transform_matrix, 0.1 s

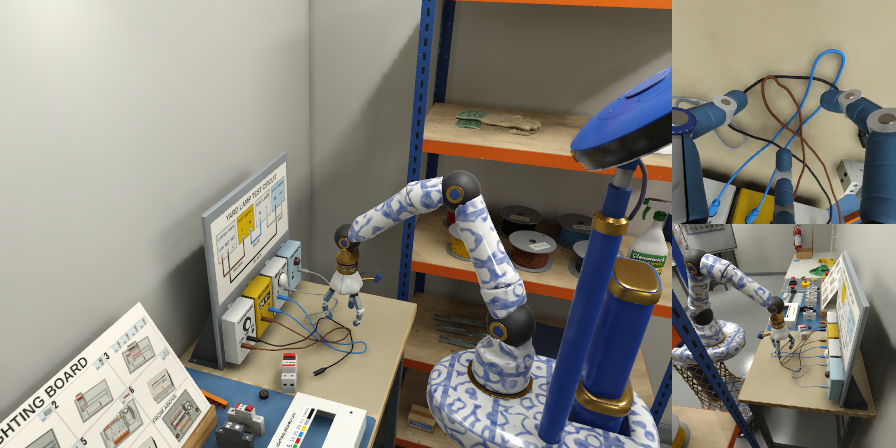R 499 -72 88, 0 0 -100, 3 100 0, 74, tips 0 -45 146, 39 23 147, -39 22 147. Base. Camera 119 1094 1013, 30 -84 -46, -94 -34 1
matrix: -0.999 0.034 0.002 0.499 0.034 0.999 -0.003 -0.072 -0.003 -0.003 -1.000 0.088; gripper: 0.074; thumb: 0.000 -0.045 0.146; index: 0.039 0.023 0.147; middle: -0.039 0.022 0.147
base: 0.000 0.000 0.000

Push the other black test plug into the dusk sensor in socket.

matrix: -0.997 -0.075 0.003 0.500 -0.075 0.997 -0.002 -0.050 -0.003 -0.002 -1.000 0.094; gripper: 0.052; thumb: 0.000 -0.034 0.135; index: 0.028 0.016 0.133; middle: -0.028 0.016 0.133
